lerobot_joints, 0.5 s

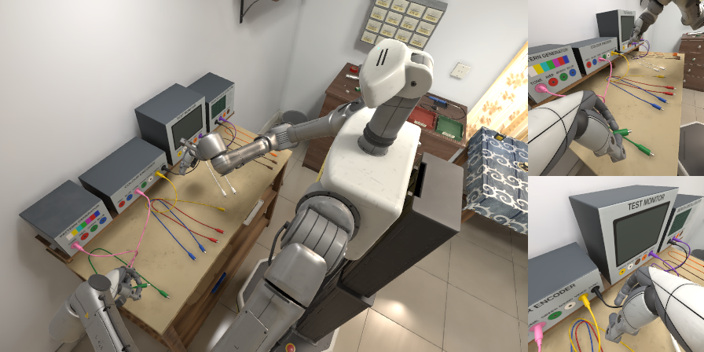R joints 42 18 -59 107 10 -100 139, 621 25 920, 29 50 -81, 57 -77 -27, 6, tips 17 34 122, 18 67 123, 7 47 78, -10 43 70. L joints 7 67 -20 100 104 -62 -24, 468 413 839, -35 -31 -88, -75 65 6, 0, tips 18 -40 122, 19 -62 123, 7 -47 71, -11 -44 63. Torso joints 781. Base. Camera 97 532 1744, 22 -61 -76, -87 -48 13
{"right_j1.pos": 41.6, "right_j2.pos": 17.7, "right_j3.pos": -59.0, "right_j4.pos": 106.7, "right_j5.pos": 10.4, "right_j6.pos": -99.8, "right_j7.pos": 139.2, "right_grip.pos": 6, "right_thumb_x.pos": 17.0, "right_thumb_y.pos": 34.4, "right_thumb_z.pos": 122.0, "right_index_x.pos": 18.3, "right_index_y.pos": 66.9, "right_index_z.pos": 123.3, "right_middle_x.pos": 6.6, "right_middle_y.pos": 46.6, "right_middle_z.pos": 78.5, "right_ring_x.pos": -10.5, "right_ring_y.pos": 43.5, "right_ring_z.pos": 70.2, "left_j1.pos": 7.4, "left_j2.pos": 67.4, "left_j3.pos": -20.3, "left_j4.pos": 99.9, "left_j5.pos": 104.4, "left_j6.pos": -61.5, "left_j7.pos": -24.4, "left_grip.pos": 0, "left_thumb_x.pos": 17.9, "left_thumb_y.pos": -39.7, "left_thumb_z.pos": 121.6, "left_index_x.pos": 18.9, "left_index_y.pos": -62.0, "left_index_z.pos": 123.0, "left_middle_x.pos": 7.1, "left_middle_y.pos": -47.2, "left_middle_z.pos": 71.0, "left_ring_x.pos": -11.1, "left_ring_y.pos": -44.4, "left_ring_z.pos": 62.5, "t1.pos": 781.4, "forward.pos": 0.0, "left.pos": 0.0, "turn_left.pos": 0.0}

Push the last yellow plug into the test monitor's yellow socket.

{"right_j1.pos": 44.6, "right_j2.pos": 34.7, "right_j3.pos": -58.6, "right_j4.pos": 113.0, "right_j5.pos": 48.4, "right_j6.pos": -71.8, "right_j7.pos": 87.1, "right_grip.pos": 6, "right_thumb_x.pos": 16.5, "right_thumb_y.pos": 34.4, "right_thumb_z.pos": 121.9, "right_index_x.pos": 17.8, "right_index_y.pos": 67.1, "right_index_z.pos": 123.2, "right_middle_x.pos": 7.1, "right_middle_y.pos": 46.6, "right_middle_z.pos": 79.7, "right_ring_x.pos": -10.3, "right_ring_y.pos": 43.5, "right_ring_z.pos": 70.7, "left_j1.pos": -3.2, "left_j2.pos": 66.8, "left_j3.pos": -18.7, "left_j4.pos": 118.4, "left_j5.pos": 55.8, "left_j6.pos": -43.4, "left_j7.pos": 41.5, "left_grip.pos": 0, "left_thumb_x.pos": 18.9, "left_thumb_y.pos": -50.9, "left_thumb_z.pos": 117.8, "left_index_x.pos": 21.0, "left_index_y.pos": -50.9, "left_index_z.pos": 118.2, "left_middle_x.pos": 7.1, "left_middle_y.pos": -48.2, "left_middle_z.pos": 68.0, "left_ring_x.pos": -11.1, "left_ring_y.pos": -46.8, "left_ring_z.pos": 60.4, "t1.pos": 782.1, "forward.pos": 0.1, "left.pos": 0.0, "turn_left.pos": 0.0}
